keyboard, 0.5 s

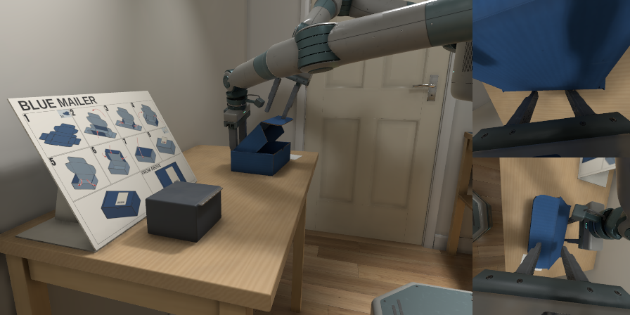R 137 107 1104, -33 94 10, -87 -35 36, 52. L 8 249 1119, 3 97 25, -38 24 -89, 70. Base. Camera 1055, 0 24 97, 100 0 0

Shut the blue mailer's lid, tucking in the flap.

R> f32 w2
